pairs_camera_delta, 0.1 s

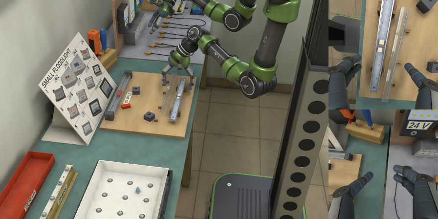R -57 -393 1996, -53 68 51, -1 -60 80, 44, tips 0 -31 145, 12 30 146, -12 30 146. L 57 -110 1775, -5 85 52, -99 -9 5, 97, tips 0 57 146, 12 -56 147, -12 -56 147. Base. Camera 1062, 0 -80 -60

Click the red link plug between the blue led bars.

R: position x=+0 y=+0 z=+0 grip=+1 thumb thumb_x=+0 thumb_y=+0 thumb_z=+0 index index_x=+0 index_y=+0 index_z=+0 middle middle_x=+0 middle_y=+0 middle_z=+0 | L: position x=-35 y=+1 z=-13 rotation rx=+1.2 ry=-10.1 rz=-7.6 grip=-19 thumb thumb_x=+0 thumb_y=-11 thumb_z=+0 index index_x=+0 index_y=+11 index_z=+0 middle middle_x=+0 middle_y=+11 middle_z=+0 | base forward=+0 left=+0 turn_left=+0.0
